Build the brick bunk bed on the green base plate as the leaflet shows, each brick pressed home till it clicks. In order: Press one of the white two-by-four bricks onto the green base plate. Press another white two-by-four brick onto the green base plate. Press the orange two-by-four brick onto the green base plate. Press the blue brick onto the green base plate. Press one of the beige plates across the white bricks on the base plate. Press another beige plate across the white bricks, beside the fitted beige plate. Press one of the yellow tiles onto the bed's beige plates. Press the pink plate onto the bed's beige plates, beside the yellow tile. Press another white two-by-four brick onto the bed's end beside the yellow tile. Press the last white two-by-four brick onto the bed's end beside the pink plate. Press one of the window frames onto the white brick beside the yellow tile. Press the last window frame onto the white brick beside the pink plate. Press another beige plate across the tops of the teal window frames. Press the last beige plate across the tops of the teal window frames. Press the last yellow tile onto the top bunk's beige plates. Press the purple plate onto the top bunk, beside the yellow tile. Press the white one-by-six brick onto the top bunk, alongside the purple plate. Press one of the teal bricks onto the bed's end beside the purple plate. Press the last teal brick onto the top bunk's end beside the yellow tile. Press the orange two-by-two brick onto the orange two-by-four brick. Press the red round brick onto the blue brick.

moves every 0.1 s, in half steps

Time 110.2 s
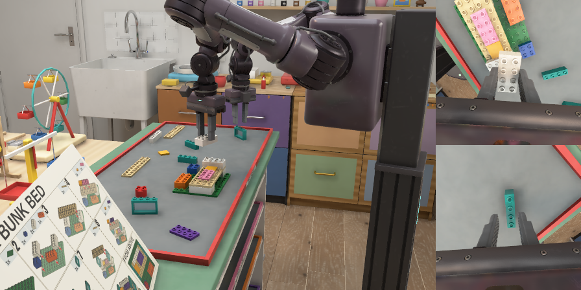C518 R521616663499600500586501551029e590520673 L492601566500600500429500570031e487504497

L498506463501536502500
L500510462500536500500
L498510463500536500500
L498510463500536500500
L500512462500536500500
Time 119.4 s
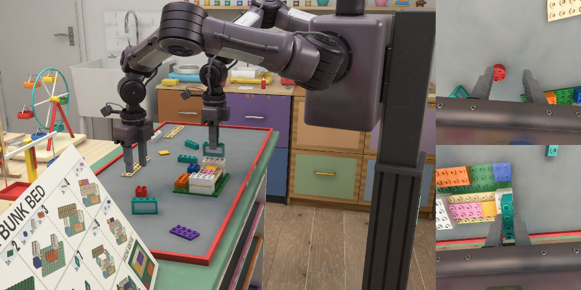C518 R497609569500600500525500597014e539513625 L444615541500600500550500586045e484517484

R505502503
R508504504
R508502504
R505502503
R504506501
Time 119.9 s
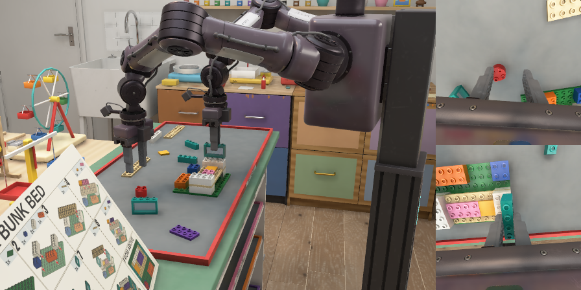C518 R498610570500600500525500597014e539514626 L444615541500600500550500586045e484517484

R502510499
R502510499
R503514501
R503518501
R503522501
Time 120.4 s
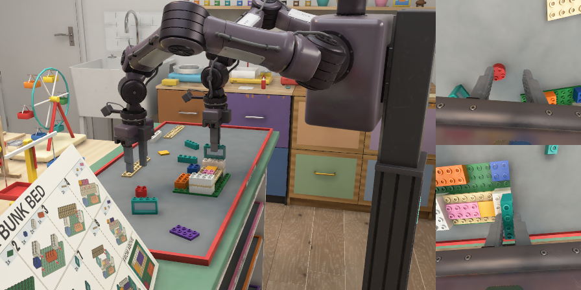C518 R498611570500600500525500597014e538514626 L445615541500600500550500586045e484517484

hold
R502522499
hold
hold
R502510499
R502500499
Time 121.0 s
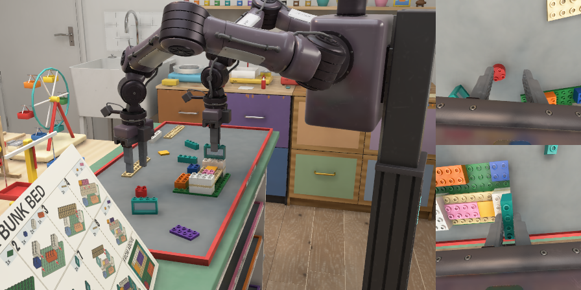C518 R498611570500600500525500597014e538515626 L445615541500600500550500586045e484517485

R502496499
R504492499
hold
hold
hold
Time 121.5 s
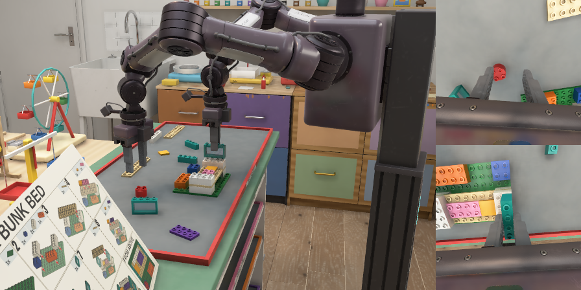C518 R498610569500600500525500597014e538514626 L445615541500600500550500586045e484517484

R503498501
R503498501
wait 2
R503500501
R502502499
R502504499
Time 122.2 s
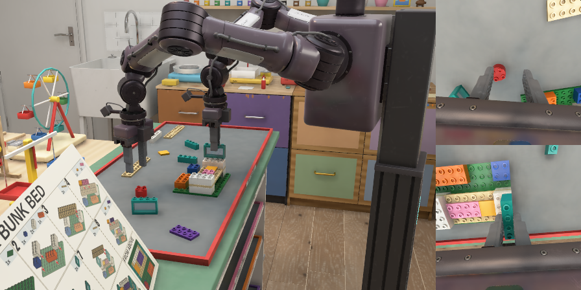C518 R498611569500600500525500597014e538514626 L444615541500600500550500586045e484517484

R503506501
R503504501
R501502502
R500500500
R501500497
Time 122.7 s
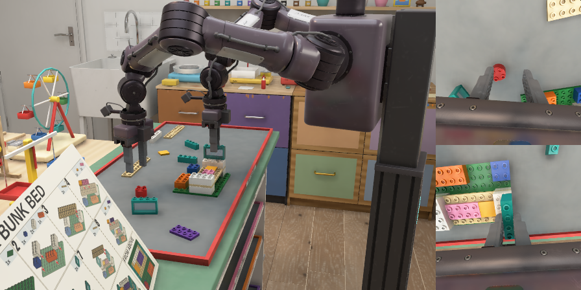C518 R498611570501600500525500597014e538515626 L445615541500600500550500586045e484517484

R504500499
hold
R504500501
R505500503
R504506501
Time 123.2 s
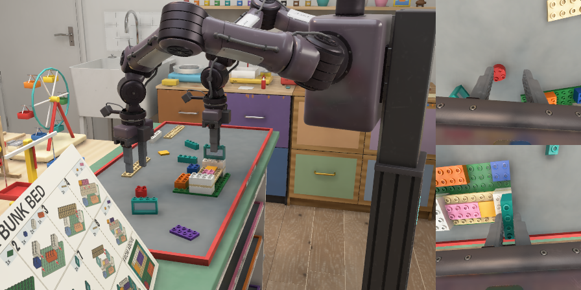C518 R498611570500600500525500597014e538515626 L444615541500600500550500586045e484517484

R504512501
R502516499
R502518499
hold
L500500500
hold
